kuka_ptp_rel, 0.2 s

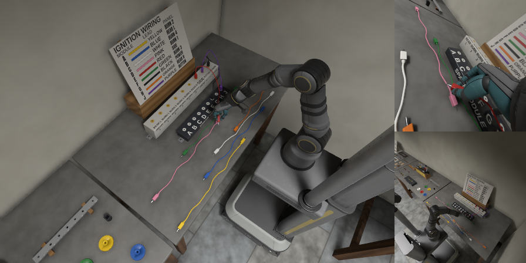R joints 2 19 -9 126 -104 -35 72, 447 31 920, -6 13 -99, 83 56 3, 0, tips 13 32 104, 13 51 105, 5 38 53. Torso joints 579. Base. Camera 149 630 1873, 31 -43 -85, -81 -59 1

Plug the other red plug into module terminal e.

PTP_REL {A1 0.39, A2 -2.26, A3 1.27, A4 2.37, A5 5.78, A6 2.33, A7 -12.25}
GRIP(0.5)
